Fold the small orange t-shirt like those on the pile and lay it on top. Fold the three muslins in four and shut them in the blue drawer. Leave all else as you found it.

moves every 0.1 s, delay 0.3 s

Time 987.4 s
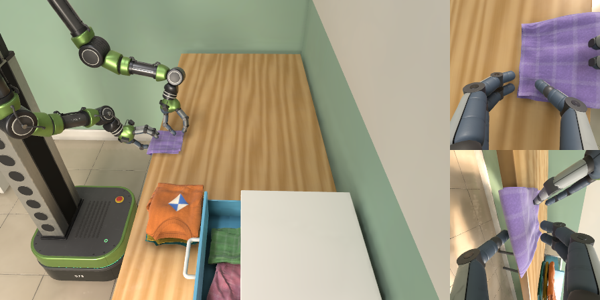C542 R423747532595532499532405499050t500466646i512533646m488533646e329671472 L449742543529582451407536504032t500525646i512476647m488476647e367665578

R498488500t500503500i500496500m500496500 Lt500501500
R500489500t500506499i500495499m500496500
R502490500t500499501i500499500m500499501
R504492500t500502500i500498500m500498500 Lt500502500
R505494499t500507498i500494499m500494499
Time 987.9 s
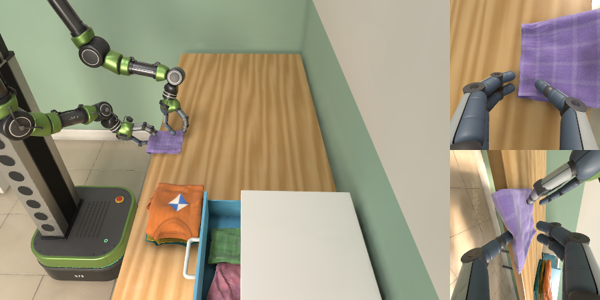C542 R421742532595532498532405499035t500474645i512526646m488527646e328671470 L449742543529582451407536504032t500525646i512476647m488476647e367665578

R506496499t500501500i500500501m500499500
Rt500504499i500497499m500496499
R503498500t500496502i500502501m500501501
R501499500
hold
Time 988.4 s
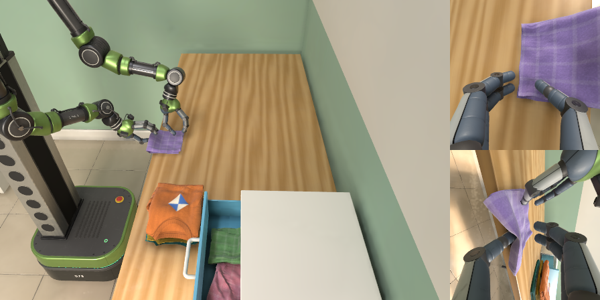C542 R423739532595532498532405499028t500478644i512523646m488523646e328671470 L449742543529582451407536504032t500525645i512476647m488476647e367665578

hold
Lt500501501
Rt500501500
R499501500500500499500t500504499i500497499m500497499
R498502500500500497500t500504500i500497500m500496500
R498503500t500504499i500497499m500497499
R498503500t500510497i500492498m500492498
